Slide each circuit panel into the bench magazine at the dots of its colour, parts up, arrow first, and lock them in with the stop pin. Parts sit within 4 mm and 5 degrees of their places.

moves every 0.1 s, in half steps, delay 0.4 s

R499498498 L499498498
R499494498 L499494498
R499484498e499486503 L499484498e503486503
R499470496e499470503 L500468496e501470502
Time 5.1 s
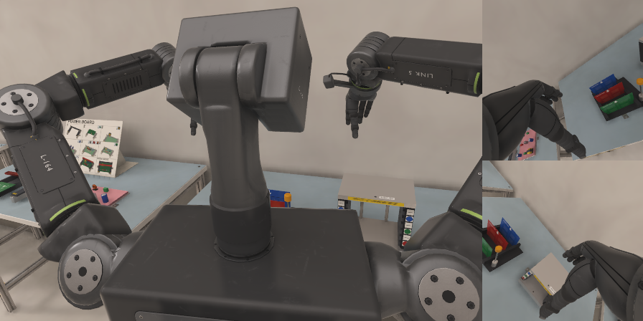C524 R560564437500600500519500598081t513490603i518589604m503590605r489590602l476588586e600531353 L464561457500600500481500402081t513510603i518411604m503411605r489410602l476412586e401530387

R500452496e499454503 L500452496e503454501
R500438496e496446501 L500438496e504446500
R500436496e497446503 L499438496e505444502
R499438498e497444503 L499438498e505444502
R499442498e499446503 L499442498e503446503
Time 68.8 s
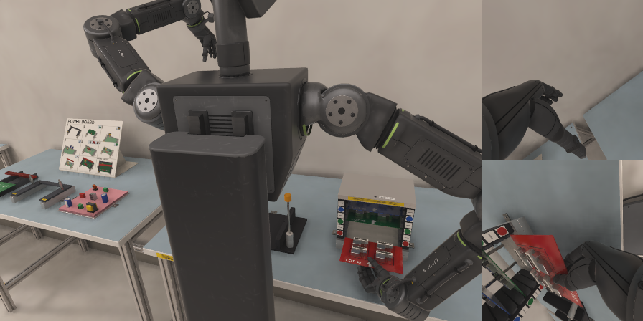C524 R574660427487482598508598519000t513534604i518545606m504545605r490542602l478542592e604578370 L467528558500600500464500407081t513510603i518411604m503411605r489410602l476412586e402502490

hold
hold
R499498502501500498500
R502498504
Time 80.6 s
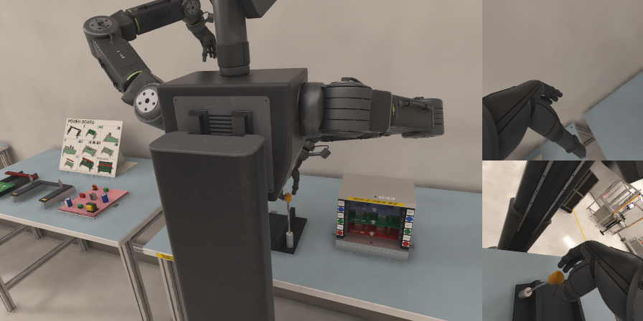C524 R523624465500600500413500451031t513518605i518561605m504561606r489561602l477563592e604565443 L467528558500600500464500407081t513510603i518411604m503411605r489410602l476412586e402502489

Rt500506500i500490500r500495500
Rt500505500i500495500m500494500r500495500l500495500
Rt500504500i500496500m500495500r500495500l500495500
Rt500504499i500499499m500499499r500493500l500493500
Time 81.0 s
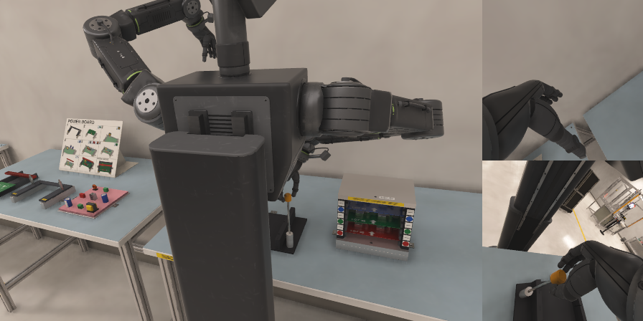C524 R523625465500600500413500451028t513519605i518560605m504560606r489560602l477562592e604565443 L467528558500600500464500407081t513510603i518411604m503411605r489410602l476412586e402502489

Ri500498499
Rt500506498i500496499m500498499r500495500l500494500
Rr500496500
hold
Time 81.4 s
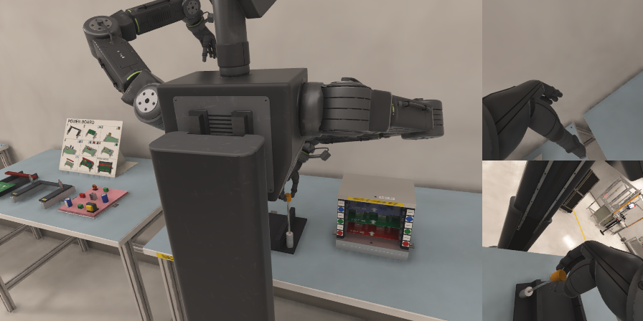C524 R523625465500600500413500451017t513524605i518554606m504554606r489554602l477556592e604565443 L467528558500600500464500407081t513510603i518411604m503411605r489410602l476412586e402502489

hold
hold
hold
R503500497
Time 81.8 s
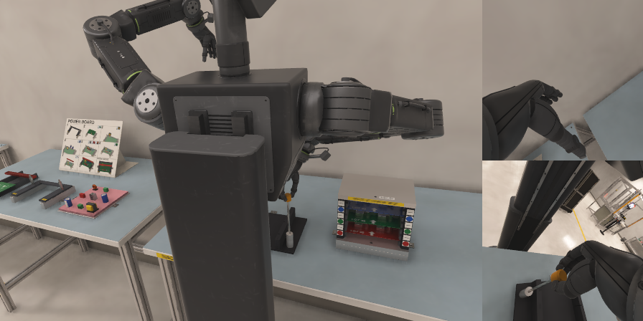C524 R523625465500600500413500451016t512525604i518553605m504554605r489547602l477549592e604565443 L467528558500600500464500407081t513510603i518411604m503411605r489410602l476412586e402502489

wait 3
R501488496
R500476497e505482504
R500454497
R500436497
R500424497
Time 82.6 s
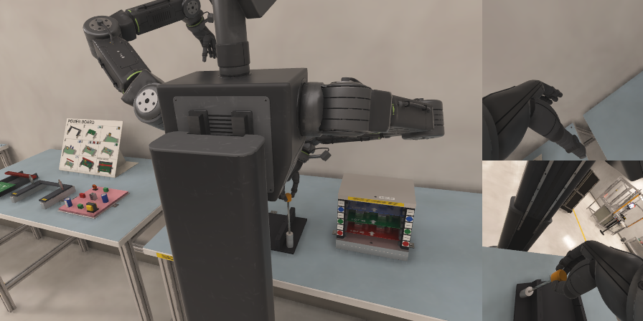C524 R523625465500600500413500451016t512524604i518553605m504554605r489546602l477549592e604565443 L467528558500600500464500407081t513510603i518411604m503411605r489410602l476412586e402502489

R501422498
R501434496t502506499i499496499
R500450497t502507499i499495499m500497499
R500472497
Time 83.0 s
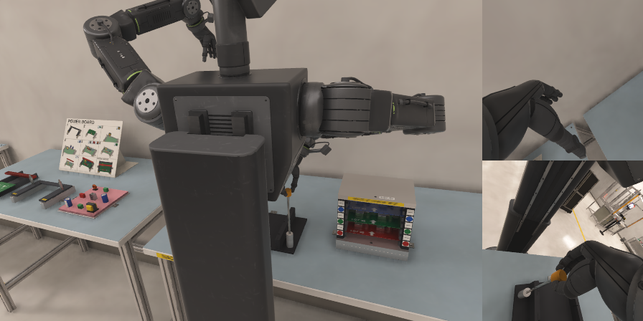C524 R523619465500600500413500451016t512524604i518553605m504554605r489546602l477549592e605562444 L467528559500600500464500407081t513510603i518411604m503411605r489410602l476412586e402502489

R500486497
Rt500507498
hold
hold
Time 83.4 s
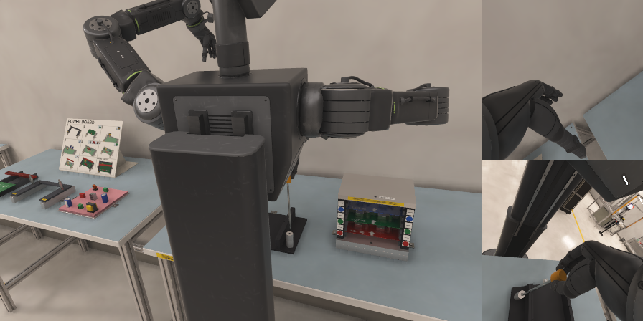C524 R523607465500600500413500451016t513524604i518553605m504553605r489546602l477549592e606556444 L467528558500600500464500407081t513510603i518411604m503411605r489410602l476412586e402502489

R510490498500506503500
R521480500499512504500
R541462504498524506500
R560448506496534507500
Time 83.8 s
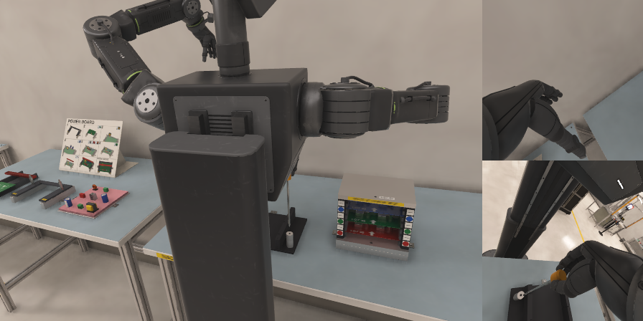C524 R523606465500600500413500451016t513524605i517553606m503553605r489546602l477549592e606555444 L467528559500600500464500407081t513510603i518411604m503411605r489410602l476412586e402502489

R576436509495544509500
R584428509495548512500
R587426506497550510500
R587424503497550510500
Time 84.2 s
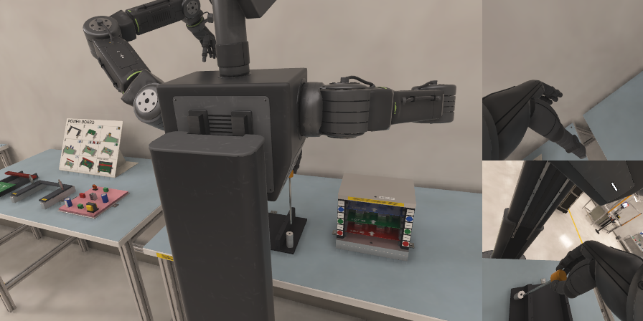C524 R526603465498600499410498457016t513524605i517553606m503553605r489546602l477549592e609554440 L467528559500600500464500407081t513510603i518411604m503411605r489410602l476412586e402502489

R586424497496550507500
R586424494496550507500
R587428487498550506500
R588434483499550504500
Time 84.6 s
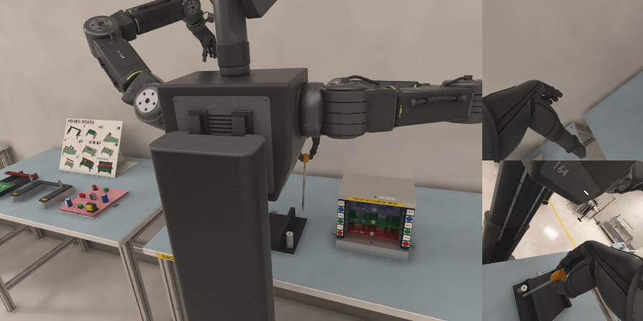C524 R538592467492600498402492481016t513524604i517553606m503553605r489546602l477549592e617549423 L467528558500600500464500407081t513510603i518411604m503411605r489410602l476412586e402502489

R589442476499550502500
R588452470498550499500
R589468463497550495500
R589482460496550492500
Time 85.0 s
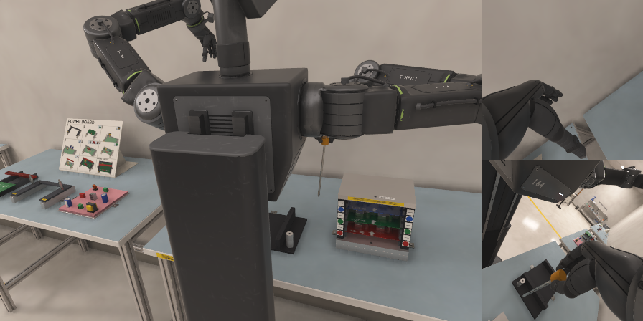C524 R553580467487599500401487510016t513524604i517553606m503553605r489546602l477549592e620544405 L467528558500600500464500407081t513510603i518411604m503411605r489410602l476412586e402502489

R587498456493548489500
R583508455493546486500t499507499m500498500
R565512461493536489500
R547510469495526490500
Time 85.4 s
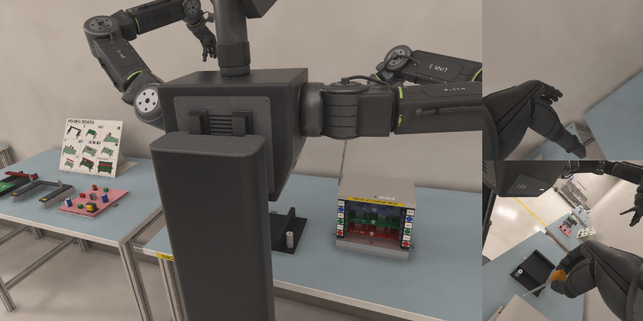C524 R567571463487599503408487538016t513524604i517553606m503553605r489546602l477549592e619541386 L467528558500600500464500407081t513510603i518411604m503411605r489410602l476412586e402502489

R526506482497516495500
Rt501505499i500496499m500498499
R503500497t501504499i500497499
Rt501503499
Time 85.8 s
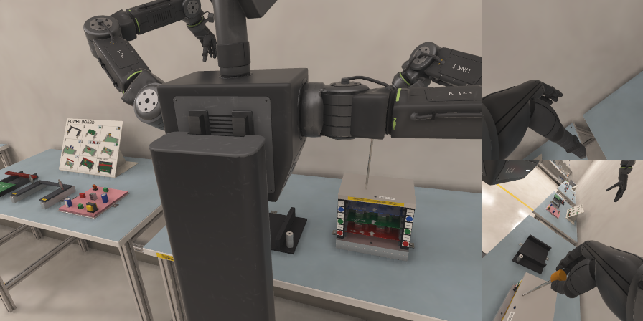C524 R581572456494600502421494560016t512524605i517553606m503553606r489546602l477549592e614540370 L467528558500600500464500407081t513510603i518411604m503411605r489410602l476412586e402502489

Ri500498499m500499499
hold
Rt501507498i500497499
Rt501508498i500496499m500498499
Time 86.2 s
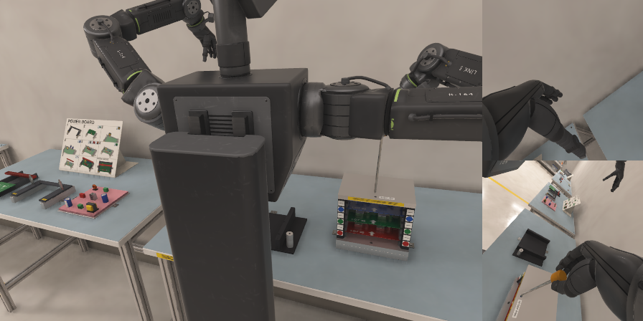C524 R585573454496600501425496566016t512524605i518553606m503553606r489546602l477549592e612540367 L467528558500600500464500407081t513510603i518411604m503411605r489410602l476412586e402502489

R496500499
Ri500495499
hold
hold
